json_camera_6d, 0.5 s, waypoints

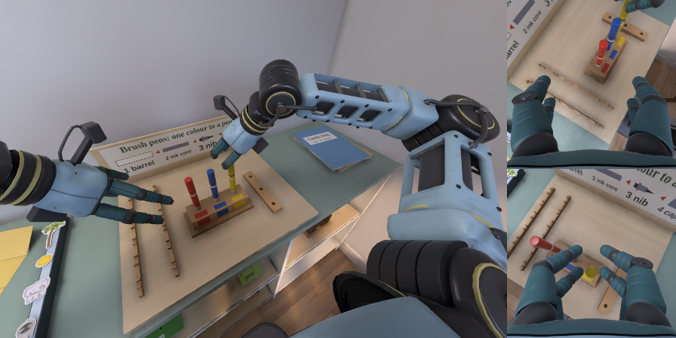R -71 -33 445, -51 42 75, 48 -58 65, 23, tips 19 -20 131, 19 20 131, -19 20 131, -19 -20 131. L -221 52 332, 27 28 92, 88 32 -36, 112, tips 18 65 131, 19 -65 131, -19 -65 131, -19 65 131. Base. Camera 469, 0 -75 -67
{"right": {"position": [-0.071, -0.033, 0.445], "rotation": [-0.712, -0.696, -0.093, 0.483, -0.581, 0.655], "gripper": 0.023, "thumb": [0.019, -0.020, 0.131], "index": [0.019, 0.020, 0.131], "middle": [-0.019, 0.020, 0.131], "ring": [-0.019, -0.020, 0.131]}, "left": {"position": [-0.221, 0.052, 0.332], "rotation": [0.393, -0.906, 0.158, 0.878, 0.318, -0.357], "gripper": 0.112, "thumb": [0.018, 0.065, 0.131], "index": [0.019, -0.065, 0.131], "middle": [-0.019, -0.065, 0.131], "ring": [-0.019, 0.065, 0.131]}, "base": [0.000, 0.000, 0.000]}

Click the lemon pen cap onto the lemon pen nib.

{"right": {"position": [-0.071, -0.042, 0.438], "rotation": [-0.712, -0.696, -0.093, 0.483, -0.581, 0.655], "gripper": 0.023, "thumb": [0.019, -0.020, 0.131], "index": [0.019, 0.020, 0.131], "middle": [-0.019, 0.020, 0.131], "ring": [-0.019, -0.020, 0.131]}, "left": {"position": [-0.221, 0.052, 0.332], "rotation": [0.393, -0.906, 0.158, 0.878, 0.318, -0.357], "gripper": 0.112, "thumb": [0.019, 0.065, 0.131], "index": [0.019, -0.065, 0.131], "middle": [-0.019, -0.065, 0.131], "ring": [-0.019, 0.065, 0.131]}, "base": [0.000, 0.000, 0.000]}
